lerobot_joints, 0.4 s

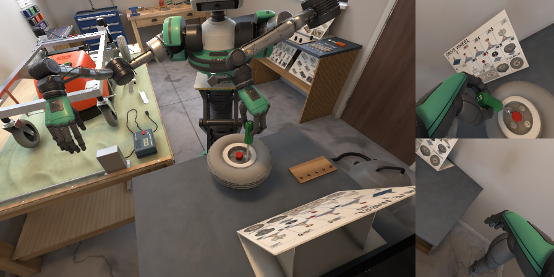R joints 64 51 -22 66 71 -87 -29, 584 -436 281, 0 0 -100, 89 46 0, 95, tips 15 -8 124, 21 102 126, 4 102 125, -12 103 122, -27 100 104. L joints 128 28 -121 104 81 -82 111, 512 120 257, 0 -1 -100, -77 -64 1, 23, tips 15 -28 124, 24 -68 125, 6 -65 125, -10 -41 57, -22 -41 52. Torso joints 320. Base. Camera 1016 49 690, -72 -11 -69, -8 99 -7
{"right_j1.pos": 63.9, "right_j2.pos": 51.2, "right_j3.pos": -22.0, "right_j4.pos": 66.2, "right_j5.pos": 71.0, "right_j6.pos": -87.2, "right_j7.pos": -29.2, "right_grip.pos": 99, "right_thumb_x.pos": 15.1, "right_thumb_y.pos": -8.4, "right_thumb_z.pos": 123.9, "right_index_x.pos": 20.8, "right_index_y.pos": 101.8, "right_index_z.pos": 125.5, "right_middle_x.pos": 4.1, "right_middle_y.pos": 101.8, "right_middle_z.pos": 125.2, "right_ring_x.pos": -12.3, "right_ring_y.pos": 102.7, "right_ring_z.pos": 121.6, "right_little_x.pos": -27.5, "right_little_y.pos": 100.5, "right_little_z.pos": 104.4, "left_j1.pos": 127.5, "left_j2.pos": 28.4, "left_j3.pos": -121.0, "left_j4.pos": 104.4, "left_j5.pos": 81.0, "left_j6.pos": -82.4, "left_j7.pos": 111.4, "left_grip.pos": 24, "left_thumb_x.pos": 15.4, "left_thumb_y.pos": -27.8, "left_thumb_z.pos": 124.2, "left_index_x.pos": 24.1, "left_index_y.pos": -67.6, "left_index_z.pos": 125.1, "left_middle_x.pos": 5.7, "left_middle_y.pos": -65.1, "left_middle_z.pos": 125.3, "left_ring_x.pos": -9.7, "left_ring_y.pos": -41.0, "left_ring_z.pos": 56.9, "left_little_x.pos": -21.6, "left_little_y.pos": -41.3, "left_little_z.pos": 51.6, "t1.pos": 320.2, "forward.pos": 0.0, "left.pos": 0.0, "turn_left.pos": 0.0}

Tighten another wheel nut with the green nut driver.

{"right_j1.pos": 64.2, "right_j2.pos": 51.2, "right_j3.pos": -22.1, "right_j4.pos": 66.1, "right_j5.pos": 71.0, "right_j6.pos": -87.4, "right_j7.pos": -29.2, "right_grip.pos": 99, "right_thumb_x.pos": 14.8, "right_thumb_y.pos": -9.4, "right_thumb_z.pos": 124.2, "right_index_x.pos": 20.9, "right_index_y.pos": 102.4, "right_index_z.pos": 124.9, "right_middle_x.pos": 4.1, "right_middle_y.pos": 101.6, "right_middle_z.pos": 125.2, "right_ring_x.pos": -12.4, "right_ring_y.pos": 102.7, "right_ring_z.pos": 121.6, "right_little_x.pos": -27.8, "right_little_y.pos": 101.9, "right_little_z.pos": 103.6, "left_j1.pos": 128.1, "left_j2.pos": 45.6, "left_j3.pos": -120.8, "left_j4.pos": 112.6, "left_j5.pos": 77.4, "left_j6.pos": -56.0, "left_j7.pos": 63.0, "left_grip.pos": 9, "left_thumb_x.pos": 16.2, "left_thumb_y.pos": -41.1, "left_thumb_z.pos": 120.4, "left_index_x.pos": 23.2, "left_index_y.pos": -61.2, "left_index_z.pos": 123.4, "left_middle_x.pos": 5.6, "left_middle_y.pos": -58.7, "left_middle_z.pos": 123.1, "left_ring_x.pos": -10.2, "left_ring_y.pos": -43.3, "left_ring_z.pos": 55.6, "left_little_x.pos": -21.4, "left_little_y.pos": -41.9, "left_little_z.pos": 51.2, "t1.pos": 318.3, "forward.pos": 0.0, "left.pos": 0.0, "turn_left.pos": 0.0}
